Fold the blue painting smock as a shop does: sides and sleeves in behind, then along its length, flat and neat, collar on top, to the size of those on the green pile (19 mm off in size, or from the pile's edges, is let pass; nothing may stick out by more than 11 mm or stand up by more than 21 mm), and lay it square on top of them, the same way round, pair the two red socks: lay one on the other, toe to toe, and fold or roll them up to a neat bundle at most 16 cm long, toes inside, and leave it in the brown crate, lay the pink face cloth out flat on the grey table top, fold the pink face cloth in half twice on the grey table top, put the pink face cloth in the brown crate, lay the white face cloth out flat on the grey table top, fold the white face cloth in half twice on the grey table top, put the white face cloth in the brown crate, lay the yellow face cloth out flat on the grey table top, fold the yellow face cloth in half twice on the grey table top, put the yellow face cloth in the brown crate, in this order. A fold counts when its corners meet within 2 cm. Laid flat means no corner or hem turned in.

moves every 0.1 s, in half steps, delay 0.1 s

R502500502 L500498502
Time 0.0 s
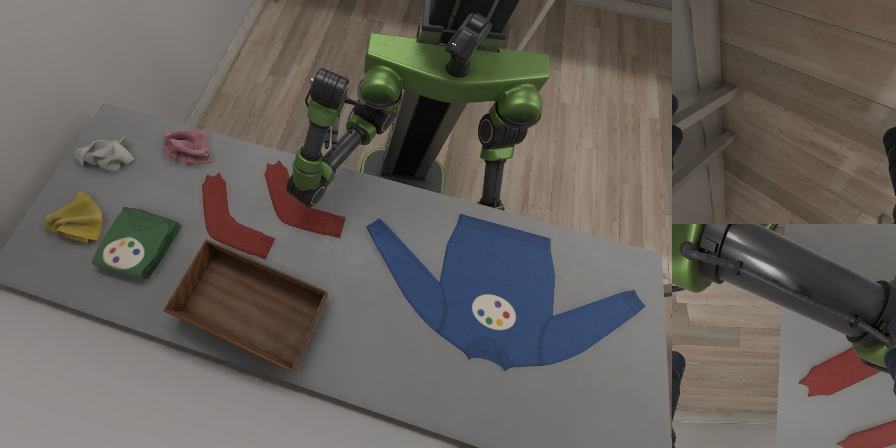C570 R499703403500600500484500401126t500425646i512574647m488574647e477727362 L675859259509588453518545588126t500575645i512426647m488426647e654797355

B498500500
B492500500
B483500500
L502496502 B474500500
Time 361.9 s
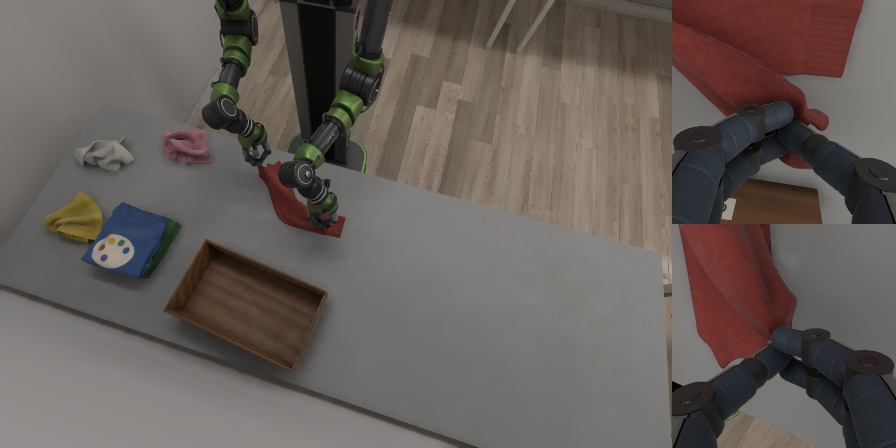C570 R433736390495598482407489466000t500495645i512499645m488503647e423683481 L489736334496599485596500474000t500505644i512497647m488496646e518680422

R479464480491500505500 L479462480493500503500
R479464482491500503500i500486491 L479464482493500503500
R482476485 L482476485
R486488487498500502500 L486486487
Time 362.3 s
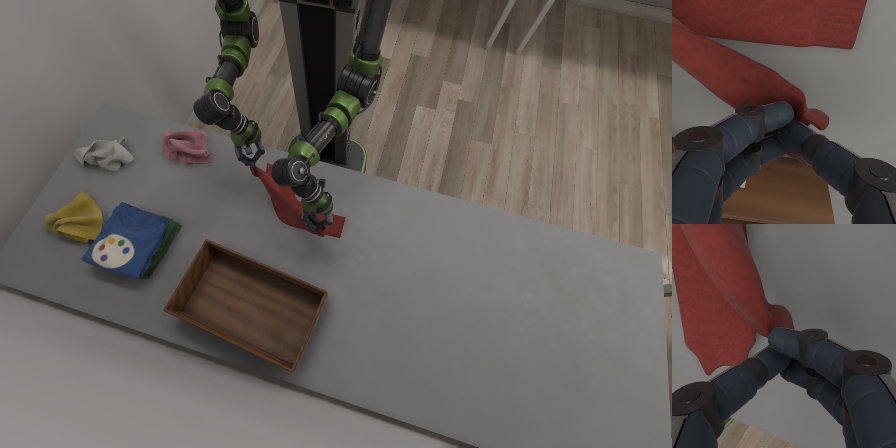C570 R429729386493597477407486467000t500496645i512499644m488503647e424683479 L485729330494598481596501474000t500505644i512497647m488496646e516679420

R490496490 L488494488
R490500490i500486492 L490500490
R493504493 L493506495
R496510497 L496510497
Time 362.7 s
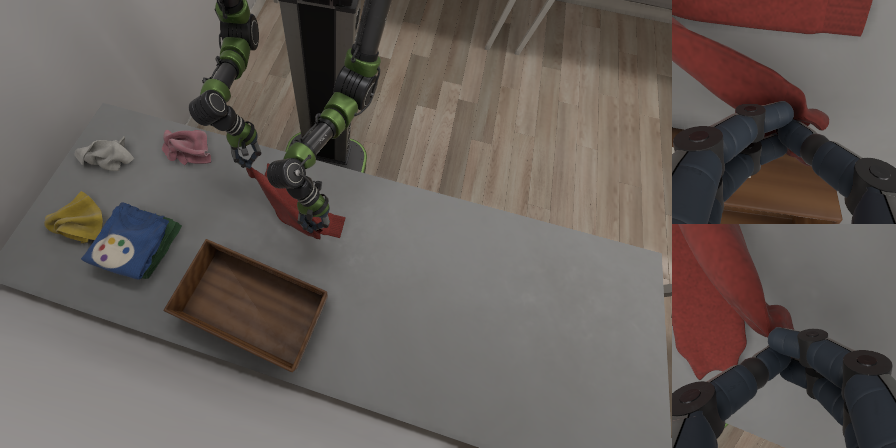C570 R426729384493597476407485467000t500496644i512499644m488503647e424683477 L482729328494598480596501474000t500505644i512497647m488496646e514678417

R500514502502500498500 L500514500
R500516502 L502516500500500498500
R500516502 L502516502502500498500
R500516500502500500500 L500516502
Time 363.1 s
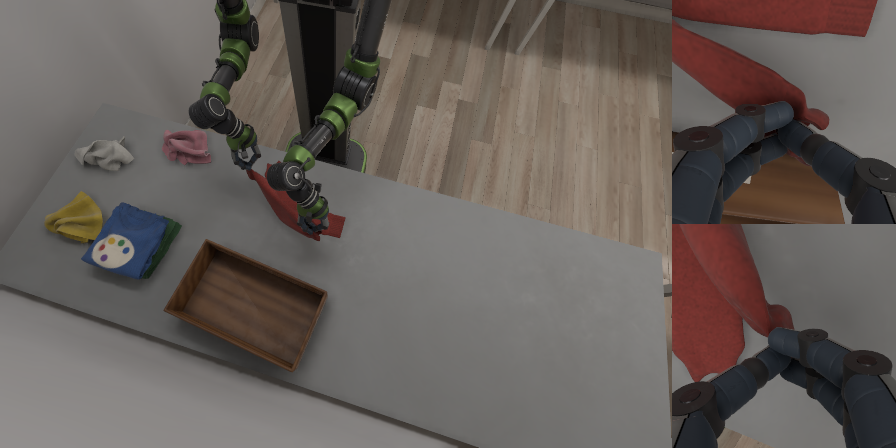C570 R426731384493597477407486467000t500496644i512499644m488503647e424683476 L482731328495598481596500474000t500505644i512497647m488496646e514678416

hold
R502504502
R502500502
hold
hold
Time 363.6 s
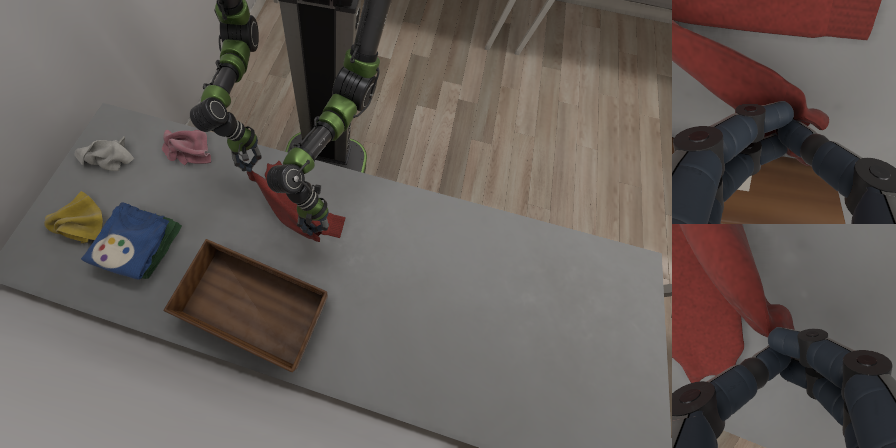C570 R426733384493597478407486467000t500496644i512499644m488503647e424683476 L482733328495598482596500474000t500505644i512497647m488496646e513678416

hold
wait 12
R502506502502500498500 L502506500502500500500
R502514502504500499500 L502514500504500499500
R502518502506500499500 L502518500504500499500
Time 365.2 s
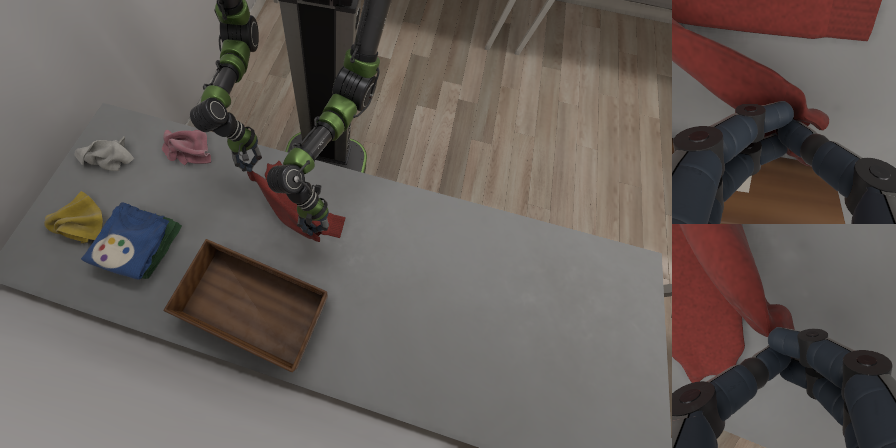C570 R426734384494598479407487466000t500496644i512499644m488503647e424683475 L482734328495598483596500474000t500505644i512497647m488496646e513678415

R502520502506500499500 L504520503504500499500
R507520507507500497500 L508520510504500499500
R514520515507500497500 L514520515506500499500
R519520518507500497500 L517520519
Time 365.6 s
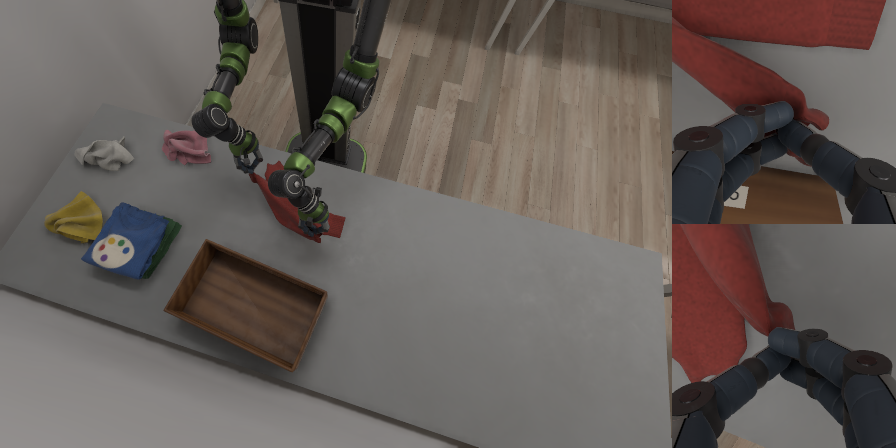C570 R427738384495598483407489466000t500496644i512499644m488503647e424683474 L483738328496599485596500474000t500505644i512497647m488496646e513677415

R519520520 L519520520504500499500
R519520520506500499500 L521520520505500497500
R519520520506500499500 L519520518507500497500
R519522518507500497500 L519522518
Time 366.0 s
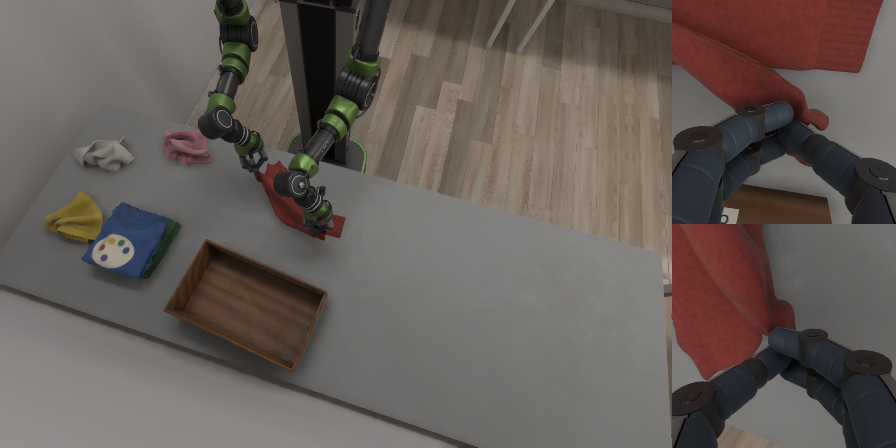C570 R430741388496599487406491466000t500496644i512499644m488503647e424683475 L486742332497599489597500474000t500505644i512497647m488496646e515678416

R519524520507500497500 L519522518504502499500
R519524520507500497500 L519522520504502499500
R519522520 L519522520506500499500
R519522520506500499500 L519522520506500499500
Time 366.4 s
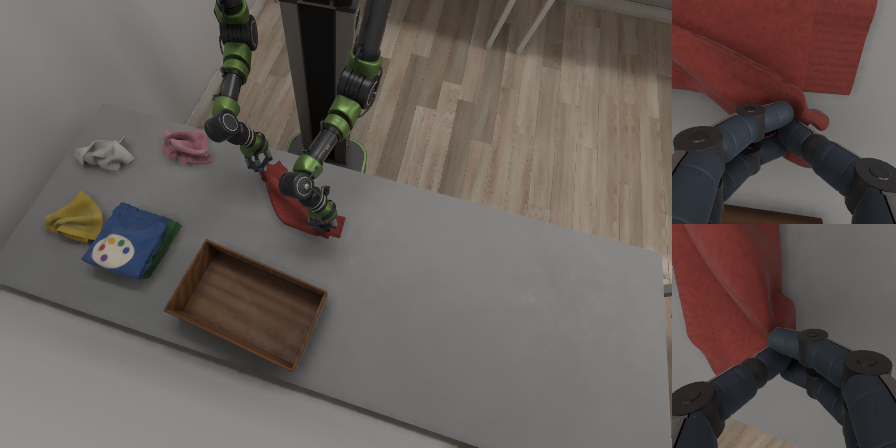C570 R434746391497600491406494465000t500496644i512499644m488503647e423683476 L490746335498600492596500473000t500505644i512497647m488496646e516679419

R519522520507500497500 L519522520506500499500
R517522517507500497500 L519522520505500497500
R515522517507500497500 L517522517505500497500
R516520515 L516520515504500499500
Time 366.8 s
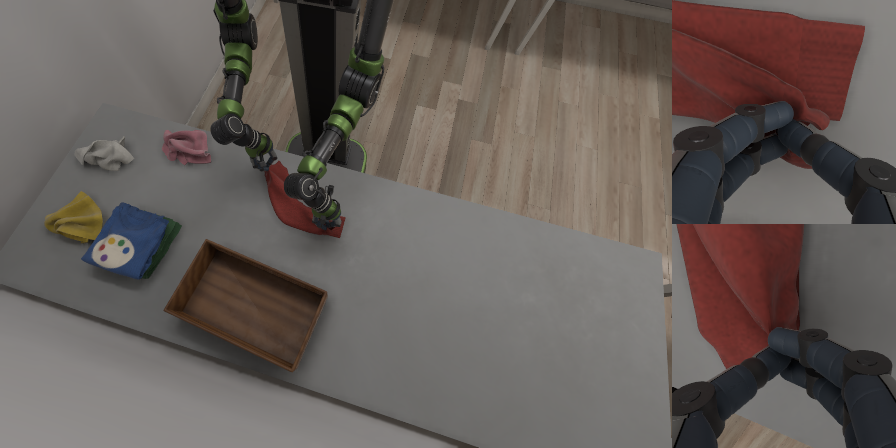C570 R437750394498600495406497465000t500496644i512499644m488503647e423683477 L493750338499600495596500473000t500505644i512497647m488496646e517680420

R516520515506500499500 L514520515504500499500
R516520515507500497500 L514520515506500499500
R514520515507500497500 L514520515
R512516512 L512516512
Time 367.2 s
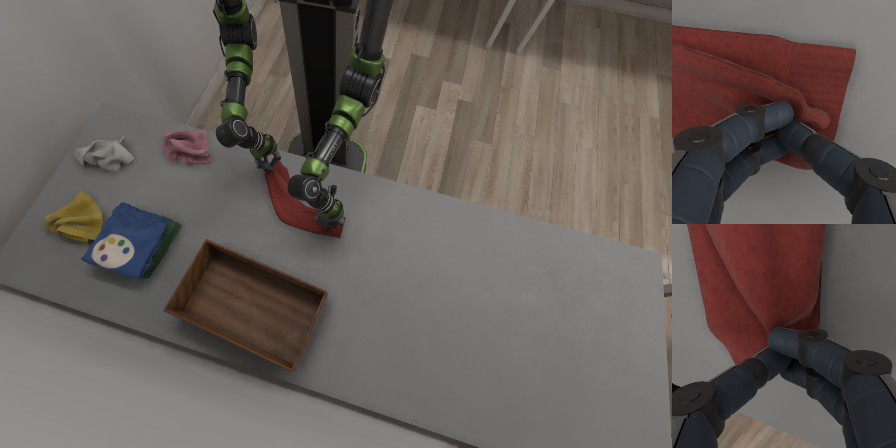C570 R440754397500600499406500465000t500496644i512499644m488503647e423683476 L495754341500600499596500473000t500505644i512497647m488496646e518680420

R508512510 L510512510
R507510509 L509510508
R507510509 L507510507500500498500
R507510507 L507510507
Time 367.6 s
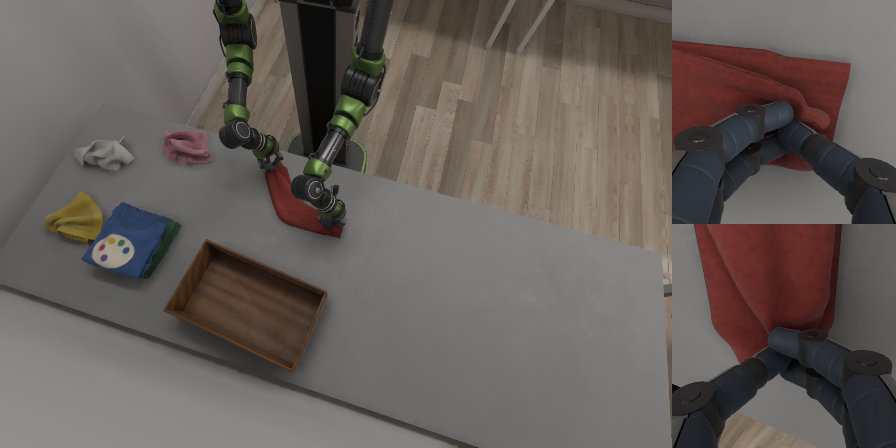C570 R441757398500600500406500465000t500496644i512499644m488503647e423683477 L497757342500600500596500473000t500505644i512497647m488496646e519680421

R507510505 L505510507
L505506505
L503502505
hold
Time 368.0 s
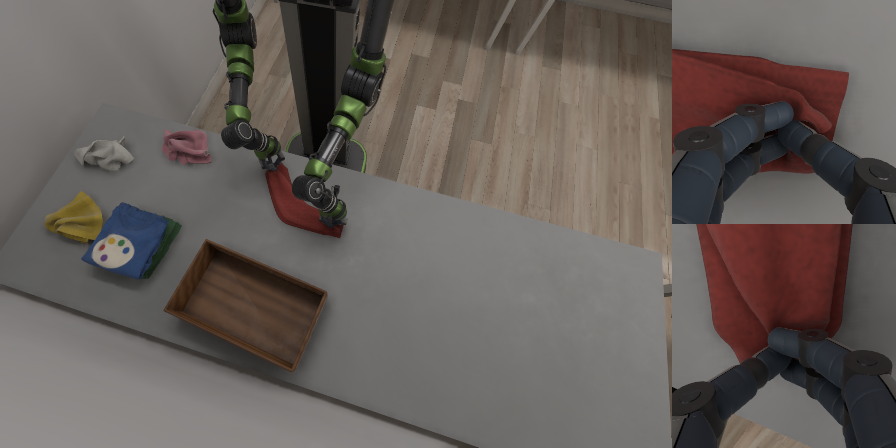C570 R442758399500600500406500465000t500496644i512499644m488503647e423683477 L498758343501600500596499473000t500505644i512497647m488496646e519680422

hold
hold
R500502502t500523486 L502500500t500477486i500520489m500518490
Rt500514491i500494496m500489493 L506502499t500485492i500511493m500510494
R502502502t500496498i500510500m500505498 L508502499t500503499i500495498m500495499
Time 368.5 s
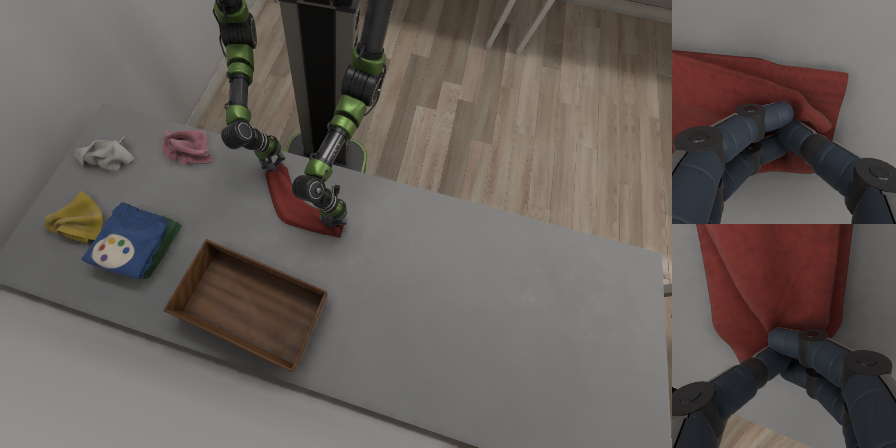C570 R442758399500600500406500465000t500496644i512499644m488503647e423683477 L498758343501600500596499473000t500505644i512497647m488496646e519680422

Rt500483501i500518502m500513500 L508500499t500516501i500487499m500486500
Rt500480502i500517502m500516501 L508500499t500519502i500484501m500483501
R500500502t500481502i500522502m500518501 L508498499t500518502i500485502m500484501
Rt500492501i500518501m500510501 L508498499t500507501m500492501
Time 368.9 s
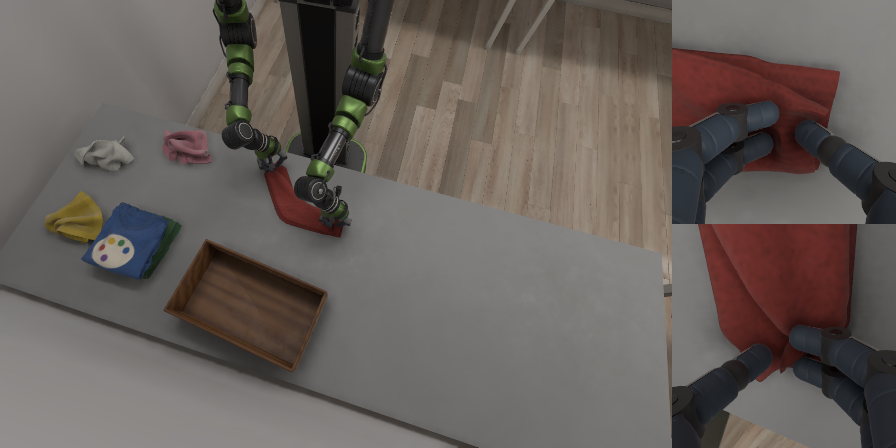C570 R442758399500600500406500465022t500478645i512517646m488518646e423683477 L500759342501600500596499473022t500521645i512484646m488481647e520680422

Rt500499500i500514500 L508498499t500501500m500498500
Ri500509500 L508500499
Ri500504501 L506500499
Ri500496501m500499500 L506498501
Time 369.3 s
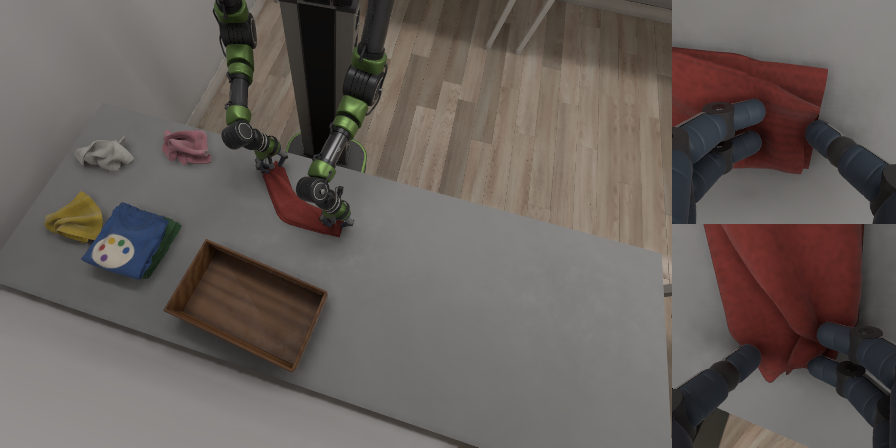C570 R442758399500600500406500465033t500476645i512530646m488523647e423683477 L501759342501600500596499473027t500523646i512479647m488478647e520681422

Ri500492501 L504498501
Ri500491500
Ri500493499
hold
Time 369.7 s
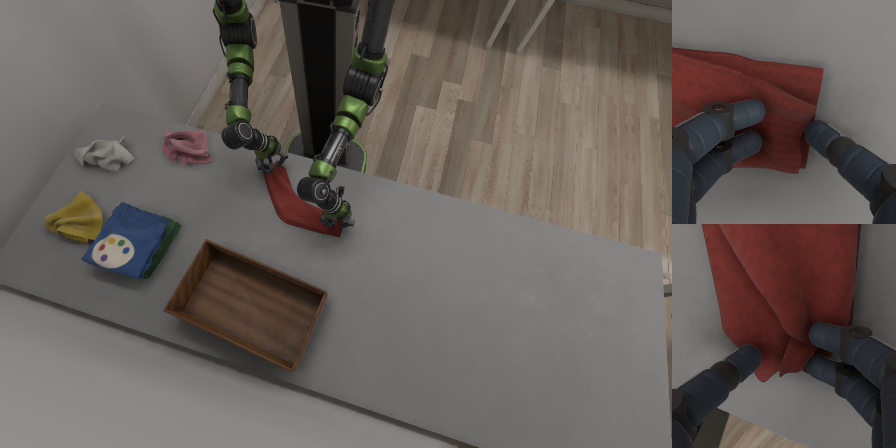C570 R442758399500600500406500465029t500477645i512523647m488522647e423683477 L501759342501600500596499473026t500522646i512479647m488478647e520681422

Ri500499500
hold
Ri500501500
hold
R500498502 L502496502
R500488502 L502488502
R502478502 L502478502
R502470502 L500470502
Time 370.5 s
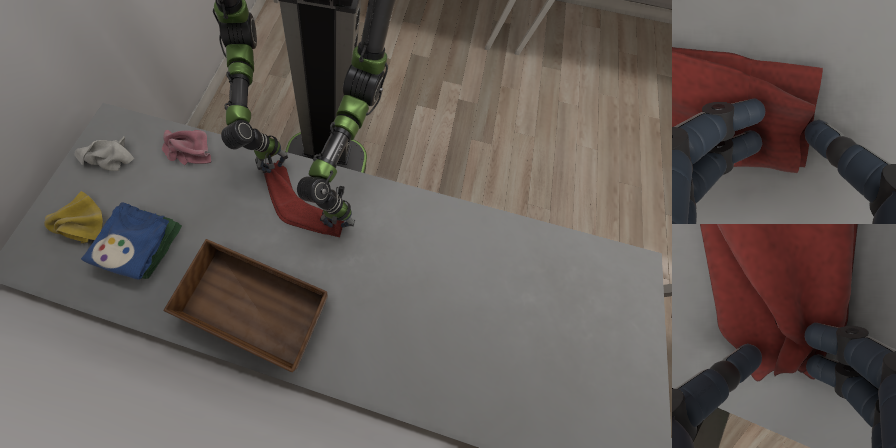C570 R442757399500600500406500465028t500477645i512522646m488522647e423683478 L501757342501600500596499473026t500522646i512479647m488479647e521681423

R502468500 L500468502
R500468502 L500468502
R500470502500502500500 L502470500
R500476500500514500500 L504474499500500502500
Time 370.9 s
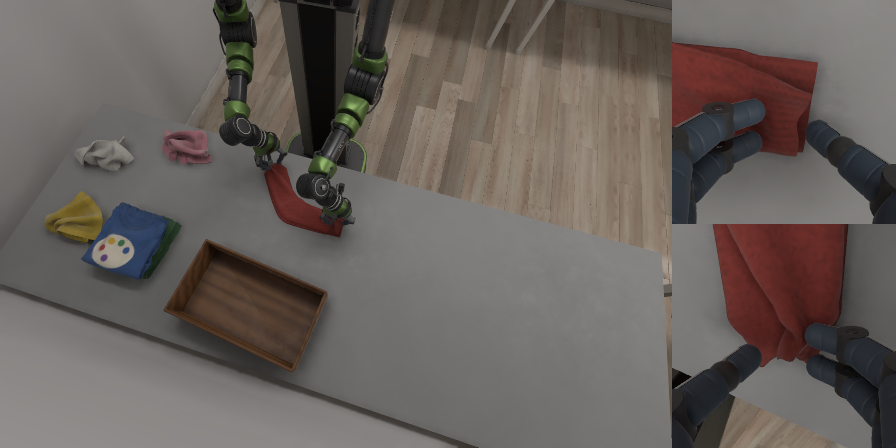C570 R442753399500600500406500465028t500477645i512522646m488522647e423683478 L501753342501600500596499473026t500522646i512479647m488479647e521681423

R500484500500528500500 L507482497498500502500
R500490500500538500500 L509486497496500501500
R502492502500542500500 L511488498494500501500
R502492502500542500500 L511486498
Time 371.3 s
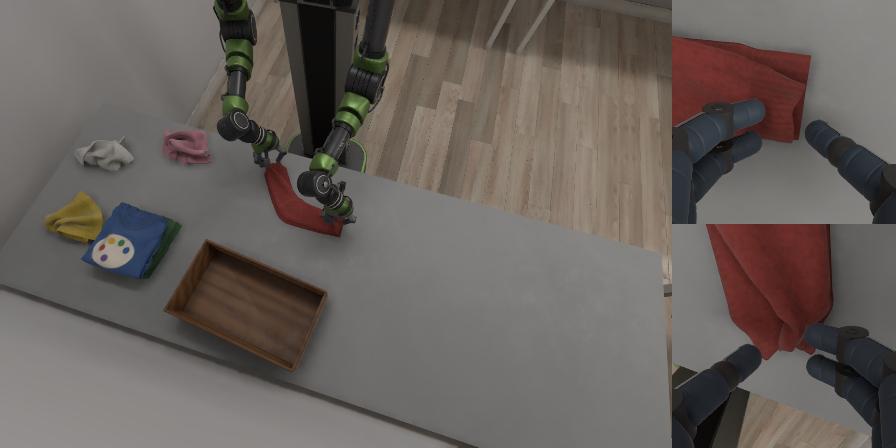C570 R442749399500600500402500479028t500477645i512522646m488522647e423683481 L502749341500600499596500473026t500522646i512479647m488479647e522681424

R502492502500542500500 L511488496496500501500
R500494500500542500500 L509488495496500501500
R500492500498542500500 L511488496493500503500
R502494502500542500500 L511488498
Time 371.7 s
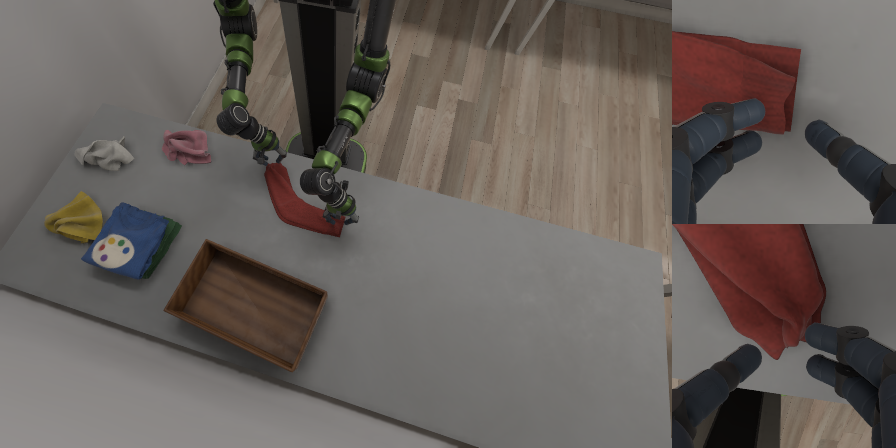C570 R442748399500600500400500505028t500477645i512522646m488522647e423682485 L504747340499600496596500473026t500522646i512479647m488479647e523682426

R502492502500542500500 L511488498494500501500
R502492500500542500500 L509488497
R500492500498542500500 L509488495496500501500
R500492500498542502500 L509486495496500501500
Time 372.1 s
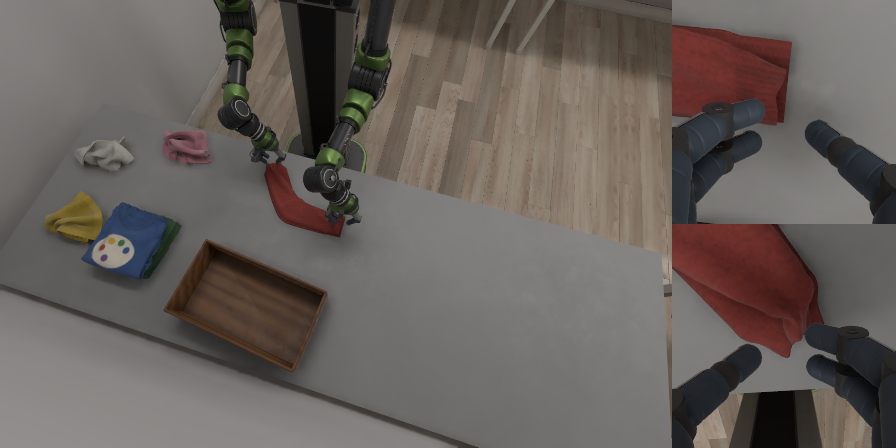C570 R442747399500600501406500534028t500477645i512522646m488522647e422681491 L506745339498600492596500473026t500522646i512479647m488479647e524682428

R500492500498542502500 L511486496494500501500
R502492500500540500500 L511488498494500501500
R502492500500540500500 L511488498493500503500
R502492502500542500500 L511488498
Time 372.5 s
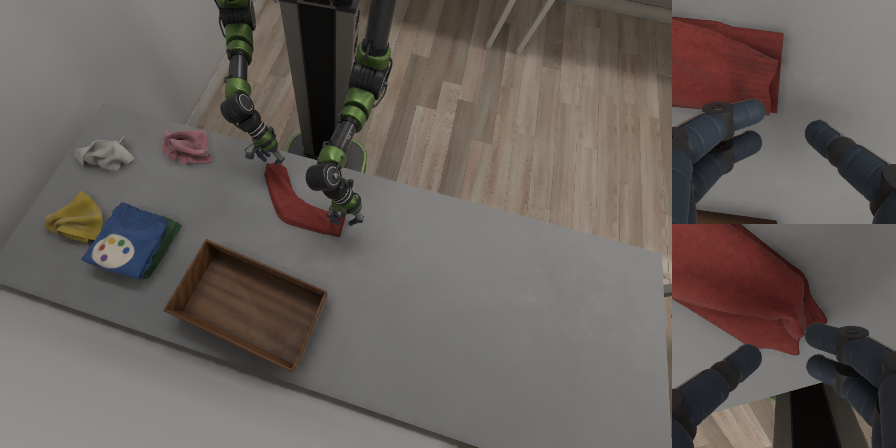C570 R442746398500600500416500554028t500477645i512522646m488522647e421680494 L507743338497599489596500473026t500522646i512479647m488479647e525682429

R500492502498542500500 L511488496496500501500
R500492500498542500500 L509486495496500501500
R500492500500542500500 L509488497494500501500
R502492502500542502500 L511488498
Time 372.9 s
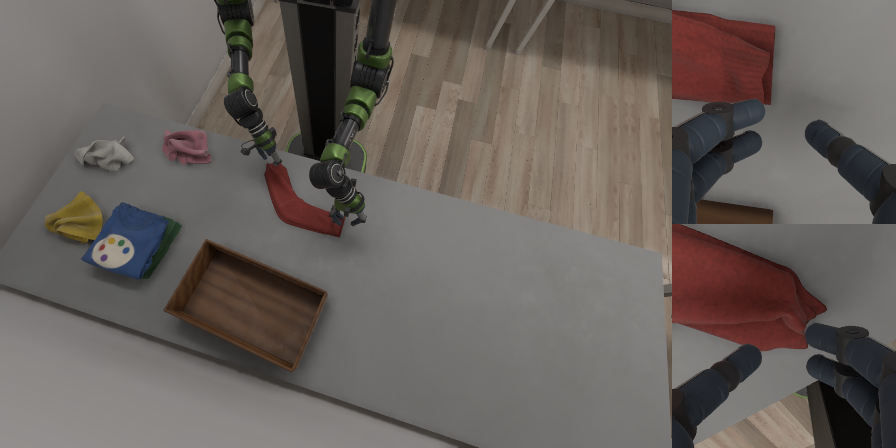C570 R442744398500600500433500574028t500477645i512522646m488522647e419679497 L509741337496599486596500473026t500522646i512479647m488479647e525683430

R502492502500540502500 L511488498496500501500
R502496502498528500500 L509492497496500501500
hold
R500498500
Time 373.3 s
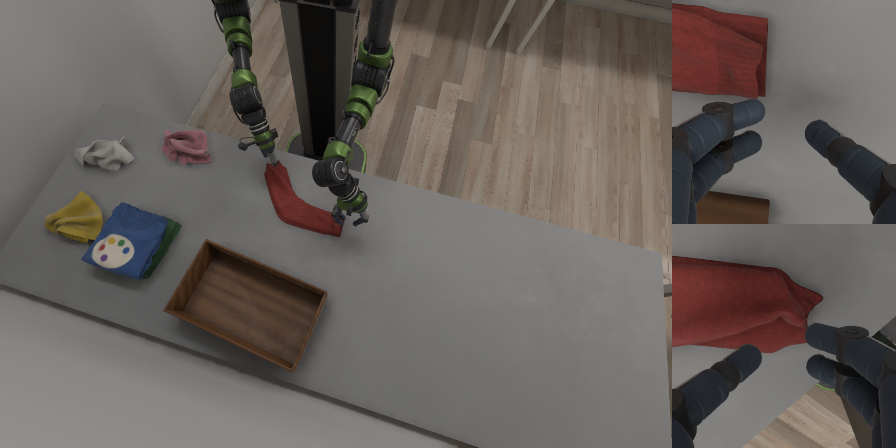C570 R442743398500600500452500588028t500477645i512522646m488522647e417678498 L511739337495599484596500473026t500522646i512479647m488479647e526683431

L500498502
hold
R500502502
R500520502
R498540502
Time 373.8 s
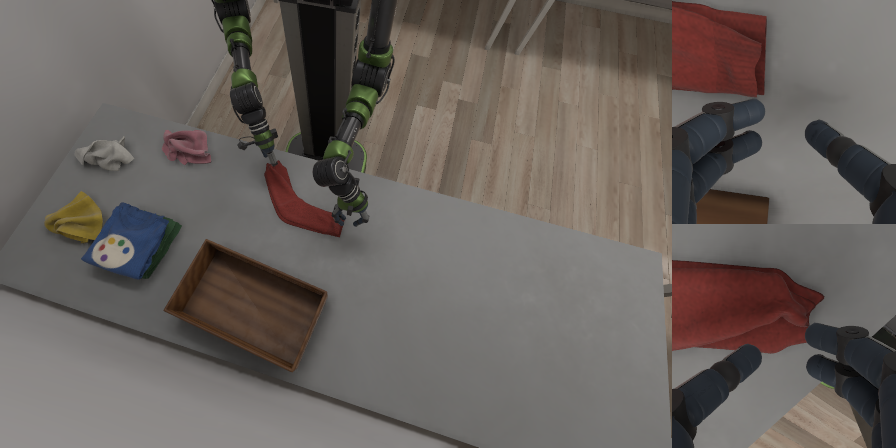C570 R442743398500600500454501589028t500477645i512522646m488522647e417678498 L511739336495598483596500473026t500522646i512479647m488479647e526683432

R496554499
R494554497
R496544499
R498532502
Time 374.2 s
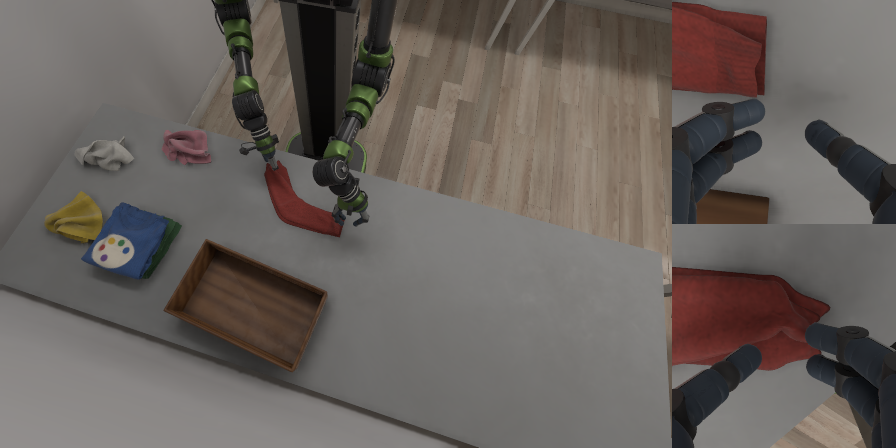C570 R441752398500600500454500589028t500477645i512522646m488522647e417679497 L511739336495598483596500473026t500522646i512479647m488479647e526683432

R500522502
R502520502
R502520502
R502518502
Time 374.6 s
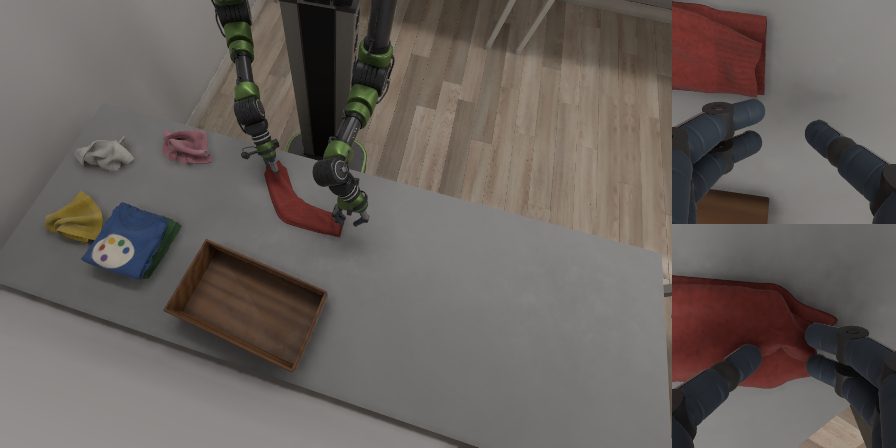C570 R441757398500600500454500589028t500477645i512522646m488522647e418679496 L511739336495598483596500473026t500522646i512479647m488479647e526683432

R500512500
hold
hold
hold
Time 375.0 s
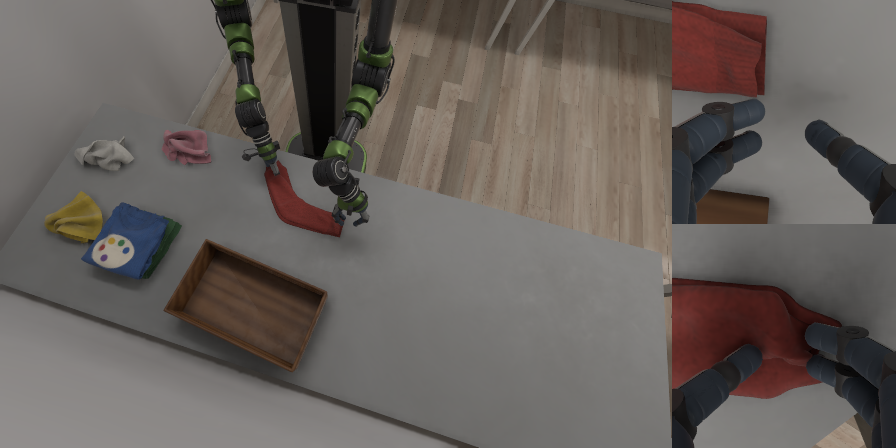C570 R441759398500600499454501589027t500477645i512522646m488522647e418679495 L511739336495598483596500473026t500522646i512479647m488479647e526683432

R502500500t500504500i500496500m500495500
R502500498
R503500496m500495500
R503500494t500504500i500496500m500494499
R505500495t500504500i500496500
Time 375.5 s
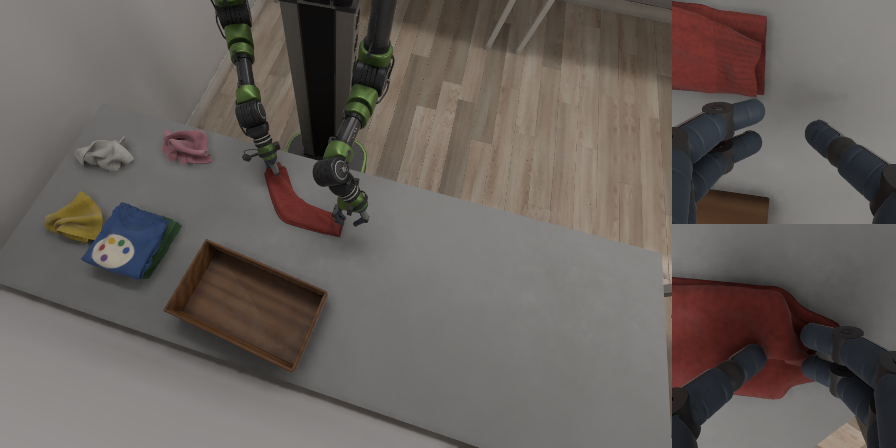C570 R441759397500600499454501589021t500480645i512519646m488518647e418680495 L511739336495598483596500473026t500522646i512479647m488479647e526683432

R505502495i500496501m500495500
R503502494t500504500i500495500m500495500
R503500494i500495500
R503500494t500503501i500494500m500495500
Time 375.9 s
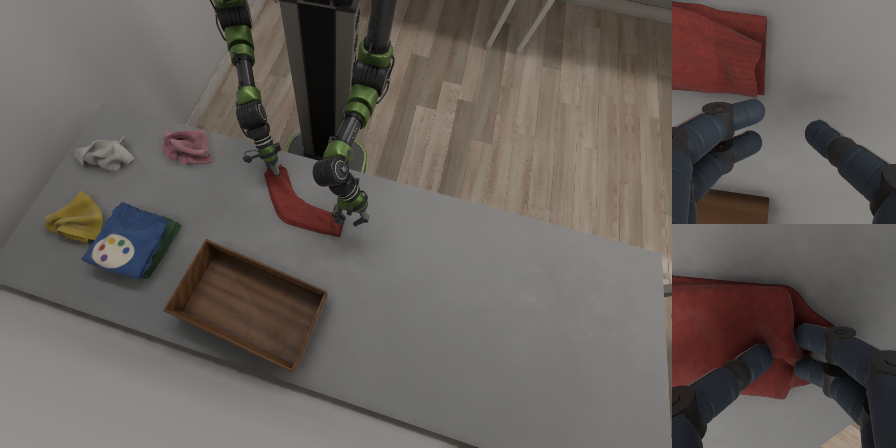C570 R442759396500600499454501589012t500485645i512515647m488513647e418680493 L511739336495598483596500473026t500522646i512479647m488479647e526683432

R505500495t500503501i500494500m500495500
Rt500504501i500494500m500495500
R503502496t500505500i500493499m500494499
Rt500505500i500493499m500494499
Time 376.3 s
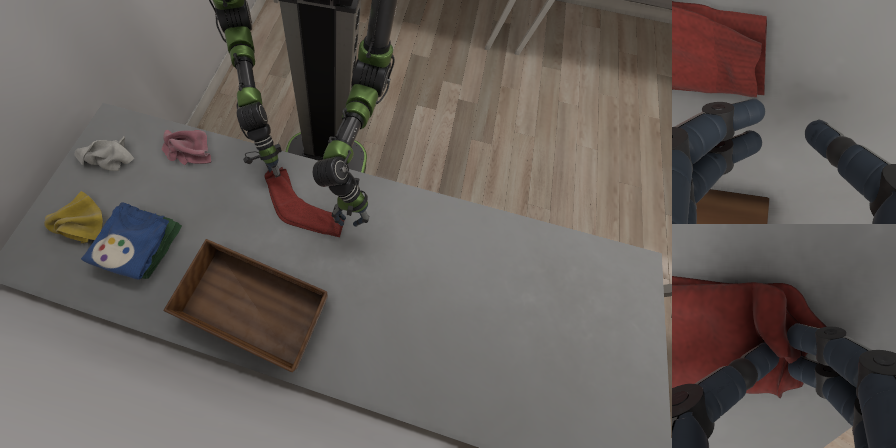C570 R443759395500600500454501589004t500489646i512510648m488509647e418680492 L511739336495598483596500473026t500522646i512479647m488479647e526683432

Rt500506500i500492499m500493500
Rt500501500i500492499
Rt500502499i500496498m500495499
Rt500513494i500487494m500489495
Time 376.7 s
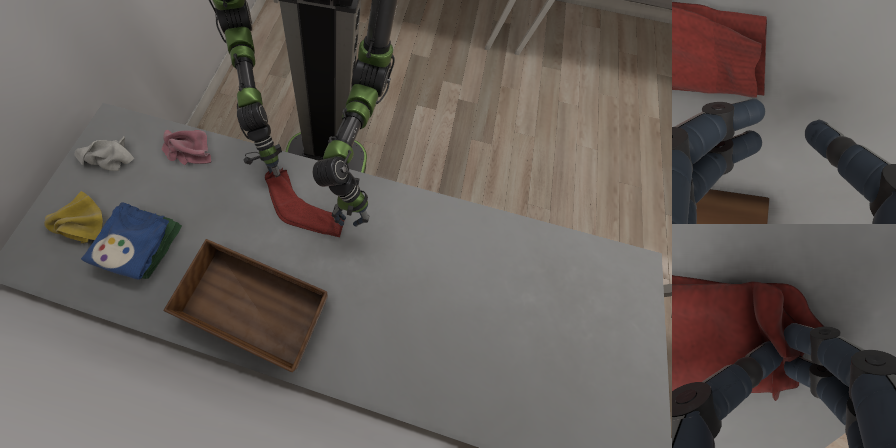C570 R443759394500600499454501589000t500490647i512508649m488506649e418680492 L511739337495598483596500473026t500522646i512479647m488479647e526683432

Rt500523488i500480490m500483490
Rt500530483i500475487m500478487
hold
Rm500482490
hold
Rt500527484
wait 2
R502496498
R503490496500498500500
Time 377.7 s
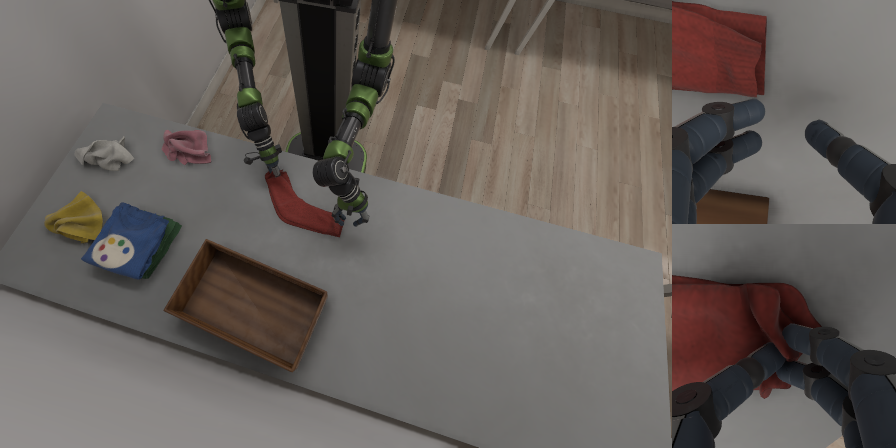C570 R443759394500600500454501589000t500492646i512507648m488501646e418680492 L511739336495598483596500473026t500522646i512479647m488479647e526683432

R503486492
R503484492500498500500
R503482492
R503482492502498502500
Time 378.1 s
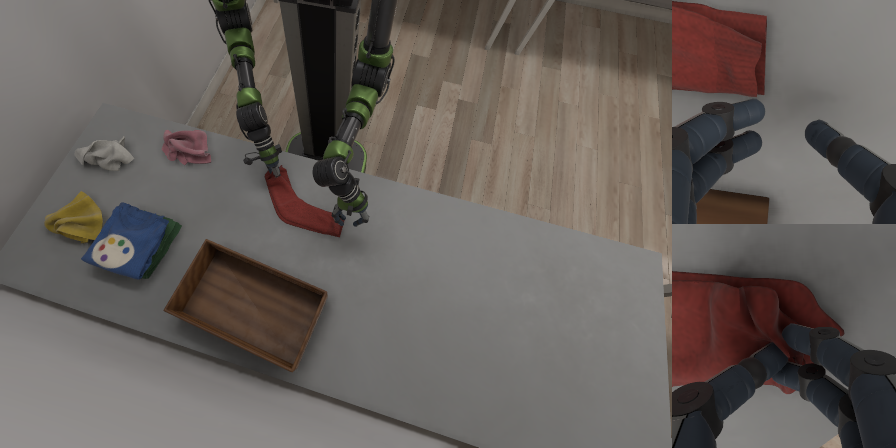C570 R443757393500600500453500588000t500494645i512507648m488498644e418681491 L511739336495598483596500473026t500522646i512479647m488479647e526683432

R506482489504498503500
R506480487508498503500
R506480487510500504500
R504478487510500504500
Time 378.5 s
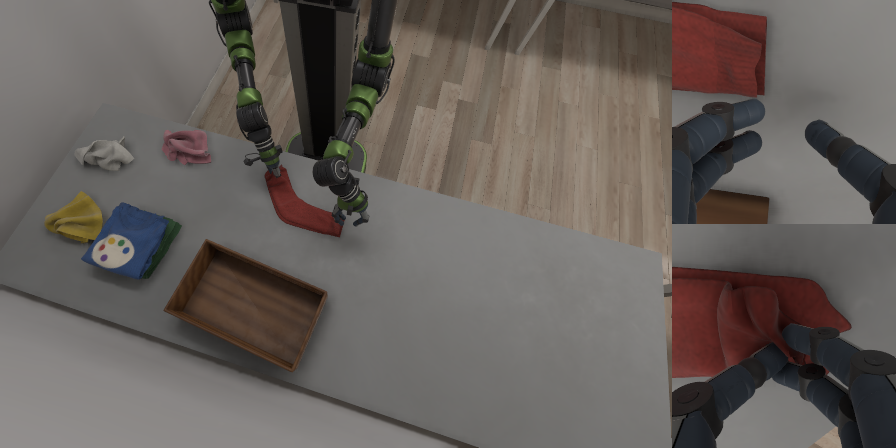C570 R444753390499600503452497588000t500494645i512507648m488498644e419681488 L511739337495598483596500473026t500522646i512479647m488479647e526683432

R504480487510500504500
R506480487510500504500
R503486492
R503492496504500501500
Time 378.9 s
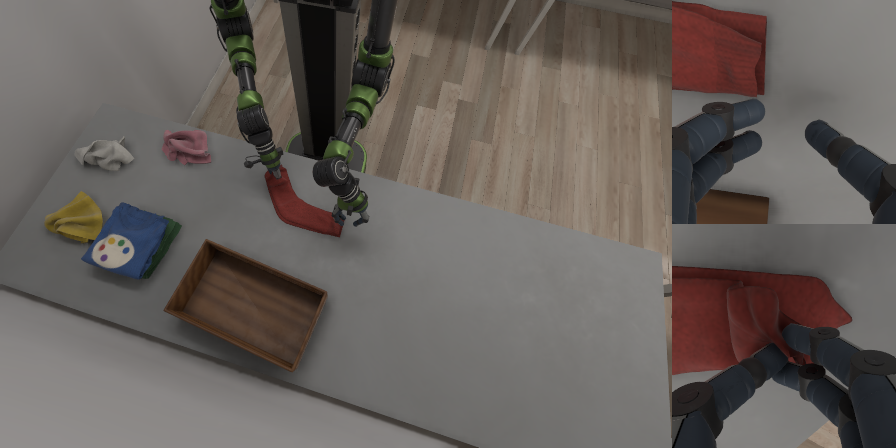C570 R445750388496600509452491587000t500494645i512508648m488498644e419682483 L511739336495598483596500473026t500522646i512479647m488479647e526683432

hold
hold
hold
R503496492506498503500
R507492485511496504500
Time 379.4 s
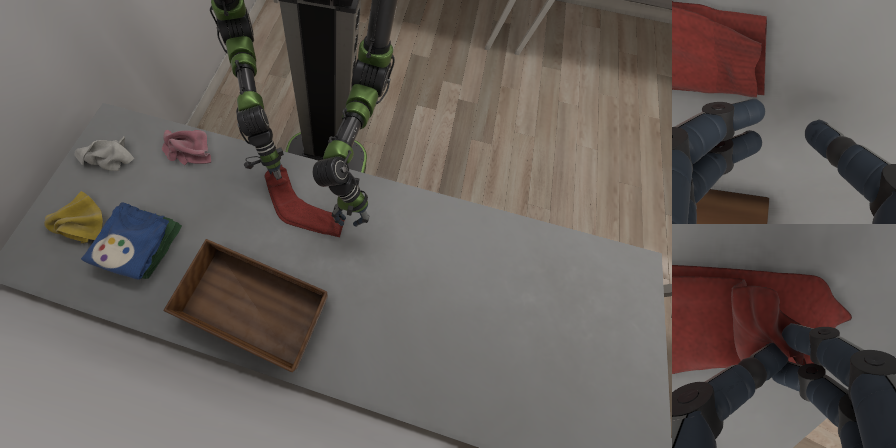C570 R445750388496599510452490587000t500494645i512508648m488498644e420683481 L511739336495598483596500473026t500522646i512479647m488479647e526683432

R510490477517496505500
R510488477517494505500
R510488477517494505500
R508488477517494505500
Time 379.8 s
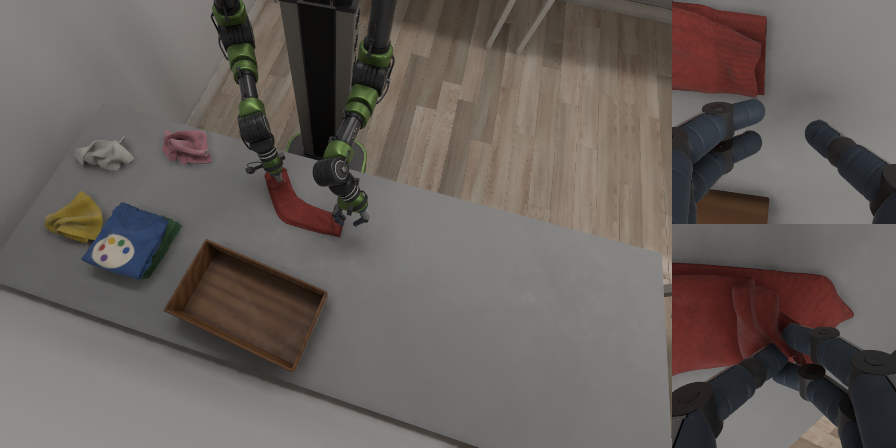C570 R447748384493598519450480584000t500494645i512508648m488498644e422684471 L511739336495598483596500473026t500522646i512479647m488479647e526683432

R508492475517496505500
R511496473517496505500
R511500473517496505500
R511500473517496505500
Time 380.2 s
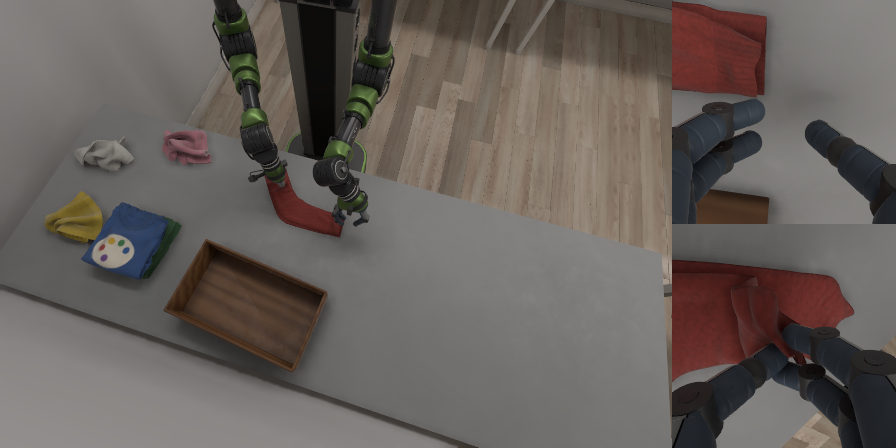C570 R448747379489595530449469580000t500494645i512508648m488498644e425683459 L511739336495598483596500473026t500522646i512479647m488479647e526683432

R511502473517496505500
R511502473517496505500
R508504475515498505500
R508506477513498504500
